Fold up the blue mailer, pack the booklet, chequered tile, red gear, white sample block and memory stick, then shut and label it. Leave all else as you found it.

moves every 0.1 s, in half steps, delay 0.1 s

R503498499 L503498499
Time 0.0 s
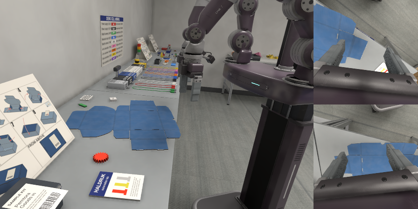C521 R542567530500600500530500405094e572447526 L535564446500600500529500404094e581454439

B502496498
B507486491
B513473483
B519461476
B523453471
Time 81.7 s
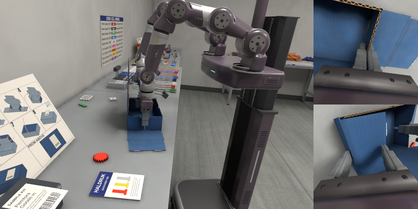C521 R487595522507584446511446417072e510483556 L494610470499600500513500401006e520487470

hold
R500504504504500500460
R498514517514500503460
R502520519523500498475
R510522507529498492500 L506514496
R514524498531498486500 L506514496
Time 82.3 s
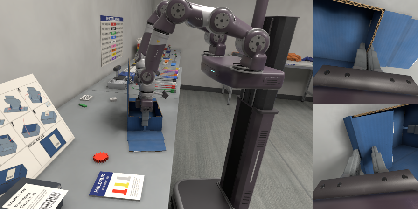C521 R487598526508590457511456411030e510483555 L494610471499600500513500401006e520487470

R518526495530498484500
R519526498530496484500
R522532500531496482500
R524536501529496481500
R526534501527494480500
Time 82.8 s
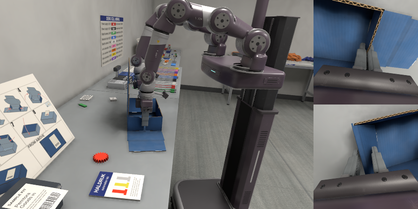C521 R492604525523596483509481402030e509487544 L494610470499600500513500401006e520487470

R526532506526492479500
R526532510527492477500
R520524510520494481500
R511510505
R508508506
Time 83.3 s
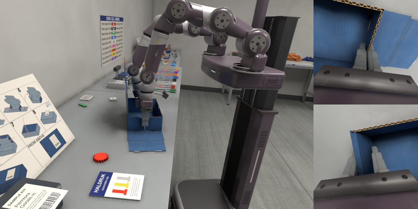C521 R496611526539592504513499401030e508500536 L494610470499600500513500401006e520487470

hold
hold
R505506509509498500485
R503506512515496501500
R503506517517494502500
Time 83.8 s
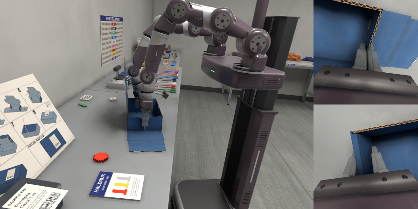C521 R497611527539592507514501401026e509500535 L494610470499600500513500401006e520487469

R502510514519492502500
R504516511517494502500
R505524507513496500500
R506528505
R506530505
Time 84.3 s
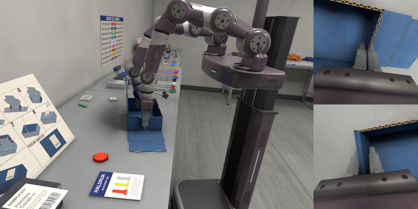C521 R496612528538592512516506402020e509501534 L494610470499600500513500401006e519487470

R507530503
R509530504
hold
R511526505
hold
hold
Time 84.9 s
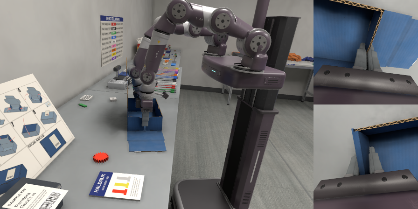C521 R496614528534593512516507401019e509502534 L494610470499600500513500401006e519488470

R511526505
R511528505
hold
hold
R513528504511496487490
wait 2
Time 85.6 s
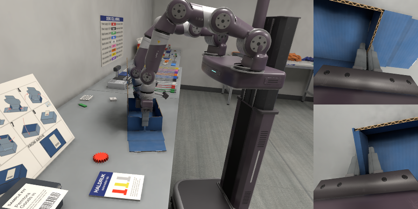C521 R495614529533594511517506402016e509502534 L494610470499600500513500401006e519488469

hold
R514528503512498488503
hold
hold
R515526501510498485500
hold
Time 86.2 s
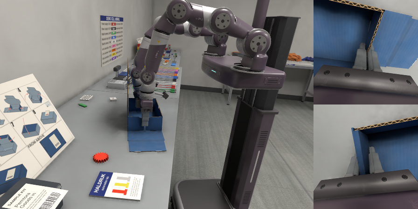C521 R495614529532594513516508402019e509501534 L494610470498600500513500401006e519487469

hold
hold
R516502499502498481494
R517484497500498482500
R513486502507496486500
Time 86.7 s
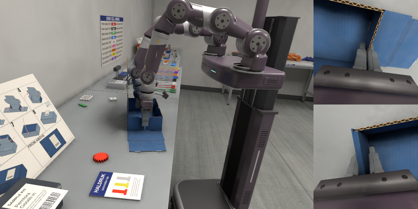C521 R496613529534593512516507402020e509501534 L494610470499600500513500401006e519487469

R506494505513494491500
R503508504510496498500
R502516501504498500504
R504522502505498498505
R504526502
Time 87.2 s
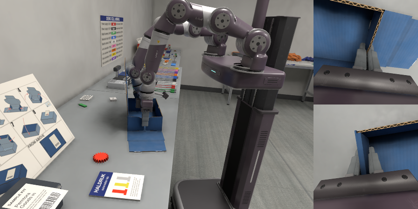C521 R497612529538591516517510402018e509502533 L494610470499600500513500401006e519487469

R504528502
R505528503
R505526503
hold
hold
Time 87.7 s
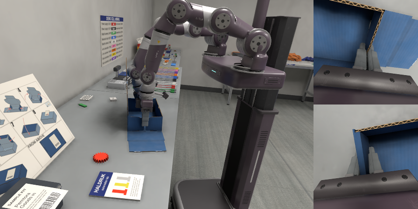C521 R496614529535592515517510402018e509503533 L494610470499600500513500401006e519488469

hold
L496502498500500500500
hold
hold
hold
L497502501500500500540
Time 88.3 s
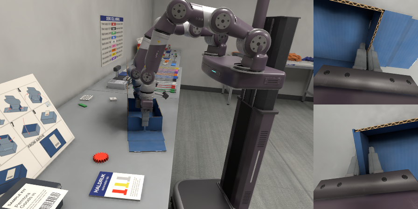C521 R496614529534593515517510402018e509502533 L494610470499600500513500401006e519488469

L497502501500500500540
R510522503 L498502499500500500540
L498502499501500498540
L498500499501500498529
hold
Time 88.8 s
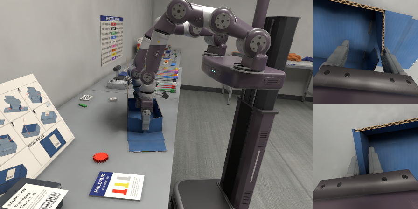C521 R496614529534593515517510402018e509502533 L494610470499600500513500401087e519488469

L498500499
R510520503 L501474498
R510516503 L506438496
L507432481
R510514503 L504448460
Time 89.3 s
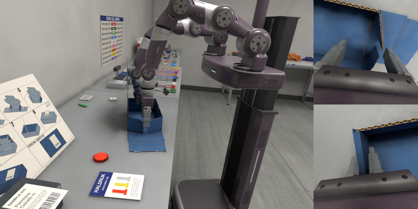C521 R496614529534593515517510402018e509502533 L494603470499600500513500401090e522481469

L505470436
L506492414
L508508406501500498500
L508520410
R510512503 L506540423504500500500
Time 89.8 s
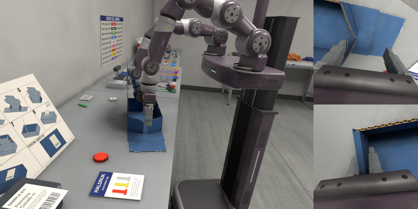C521 R496614529534593515517510402018e509502533 L497597452499600501513501401090e525475456

L508562437508500502500
L506576456506500501500
L502580479
L501564494
L500540500
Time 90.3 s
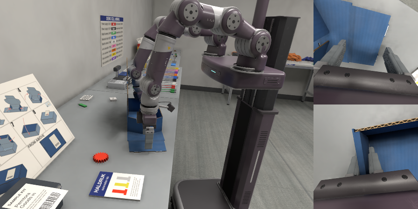C521 R496614529534593515517510402018e509502533 L498611438500600506513506401090e523491442

L500518500
hold
hold
R512516503 L500506509
L499504515504498502500
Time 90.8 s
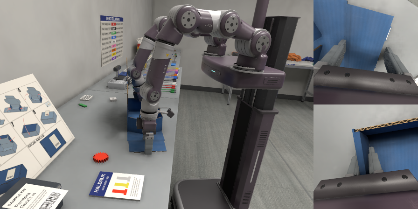C521 R496614529534593515517510402018e509502533 L498617437499600504513504401090e522495442

R512518503 L498502517
L498502517
hold
L497502507
L496496509
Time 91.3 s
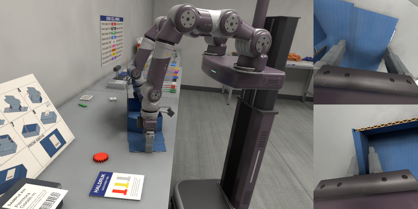C521 R496614529533593515517510402018e509502533 L498617439498600505514505401091e521494444

L497486510
L497476512
L497472516
L497466521
L496462527
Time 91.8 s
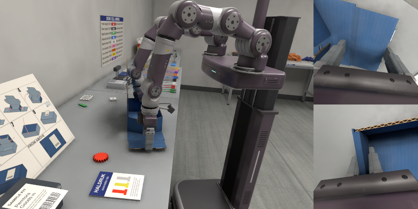C521 R495614529533593515517510402018e509502533 L498613440498600504514505401092e522490445

L493462537
L493462546505500498500
L492466558512500499500
L491470560517500502500
L491480560527502504500
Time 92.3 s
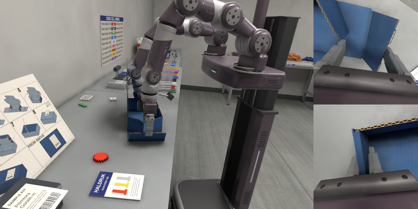C521 R495614529533593515517510402018e509502533 L497602449499600506514506401090e524480451

L489490559536502504500
L489506559538500503500
L487518558536500504500
L489530550522500504500
L492540540
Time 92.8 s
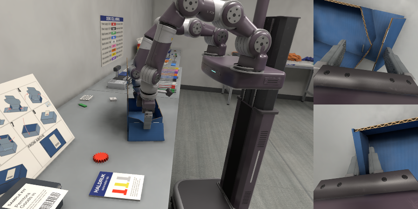C521 R495614529533593515517510402018e509502533 L495601465496594533513534407090e524483451

L495542529
L497532516
L500488491498500499500
L505442467492500498500
L507428448485500499500
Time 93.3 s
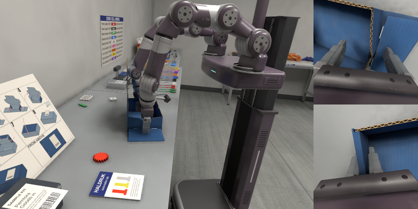C521 R495614529533593515517510402018e509502533 L494607470495593536512536407090e522489454

L508438437479500498500
L508464428475498501500
L506496423474498507500
L503528435477498511500
L501554452480498513500
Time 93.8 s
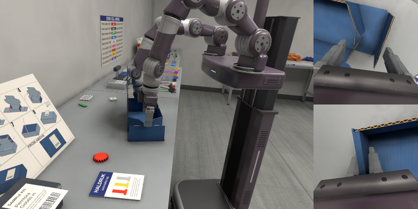C521 R495614529533593515517510402018e509502533 L496595453492598517513518402090e528475450

L498574472483498512500
L497584492486500511500
L497566516492500507500
L497540534
L495526533498500504500
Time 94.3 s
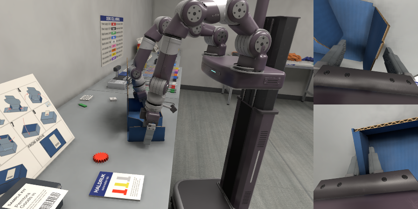C521 R495614529533593515517510402018e509502533 L496612447483598505512507401090e528491451

L495518524
L497510512
hold
L498506504503500499500
hold
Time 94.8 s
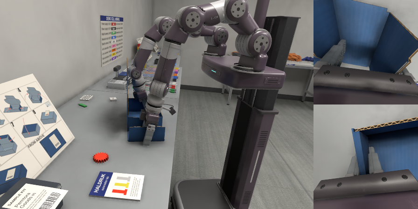C521 R495614529533593515517510402018e509502533 L496616453481598502513504401090e529494455

hold
L497506521
L495504533
L494504535
L494502526
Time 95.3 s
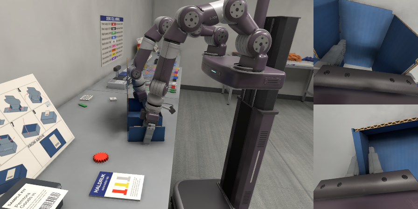C521 R495614529533593515517510402018e509502533 L496617456482598501513504401090e528494458

L494496517
L495486515
L495474515505500498500
L495468520506502496500
L494464526510502494500
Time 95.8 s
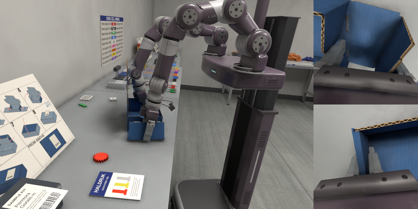C521 R495614529533593515517510402018e509502533 L495615458482598501514504401092e527491460

L494460530514502489500
L494458535521504488500
L494460539530504488500
L492462540538504490500
L493466537541502493500
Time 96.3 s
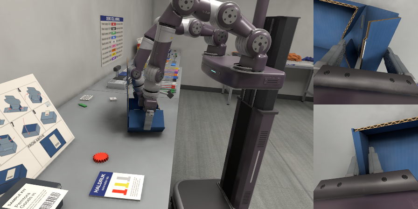C521 R495614529533593515517510402018e509502533 L495604463490599511513512402091e523480459

L495472533541502498500
L494478530539502501500
L494482526539500506500
L497484521537500507500
L497490512523500502500
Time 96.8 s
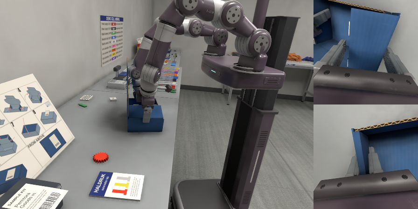C521 R495614529533593515517510402018e509502533 L494595473493587548512549413090e524481451

L498496504
L499500502502500501500
hold
L500500500
L500500500500500500482
